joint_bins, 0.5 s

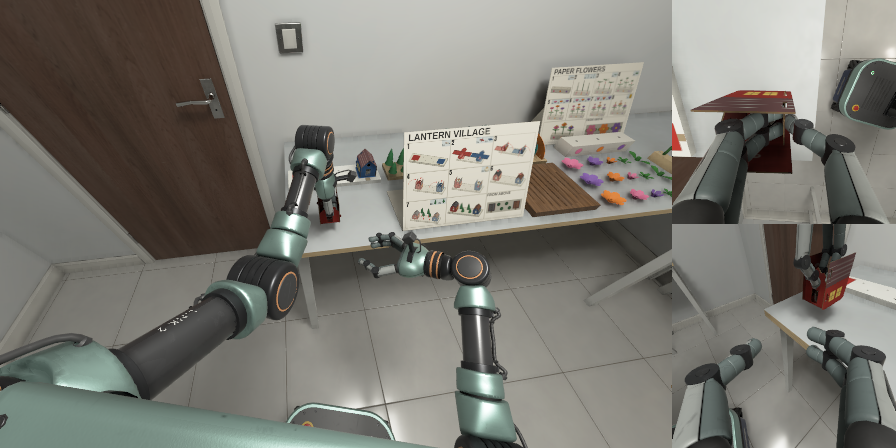R joints 2 -2 105 59 -77 25, 503 -32 105, 35 85 -38, 92 -38 0, 50, tips 0 -34 146, 12 33 146, -12 33 147. L joints 45 -15 66 -5 -106 20, 630 88 112, 8 -11 -99, -98 -21 -6, 0, tips 0 7 144, 12 -6 146, -12 -6 146. Torso joints 700. Base. Camera 123 5 658, 64 8 -76, 13 -99 0

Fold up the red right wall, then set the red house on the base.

126 129 131 129 128 128 100 128 128 128 128 128 128 128 128 128 126 126 133 126 126 128 1 128 128 128 128 128 128 128 128 128 128 209 177 128
